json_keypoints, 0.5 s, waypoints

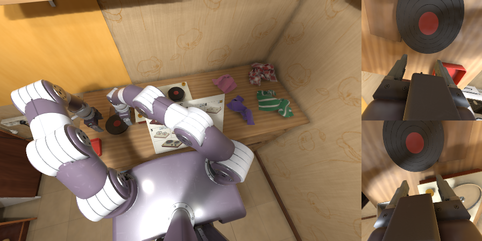R 481 192 97, 9 5 -99, 100 0 9, 74. L 482 366 86, 6 1 -100, -100 -1 -6, 74. Base. Camera 6 -13 829, 46 -11 -88, -23 -97 0
{"right": {"points": [470.5, 185.7, 216.2, 434.6, 192.2, 92.6, 528.2, 191.9, 101.1]}, "left": {"points": [474.8, 364.6, 206.1, 435.3, 365.6, 83.5, 528.8, 366.5, 89.2]}, "base": [0.0, 0.0, 0.000]}

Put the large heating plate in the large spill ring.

{"right": {"points": [472.3, 197.9, 171.7, 436.5, 204.4, 48.0, 530.0, 204.1, 56.6]}, "left": {"points": [477.9, 355.7, 168.9, 438.4, 356.7, 46.3, 531.9, 357.6, 51.9]}, "base": [0.1, -0.2, 0.000]}
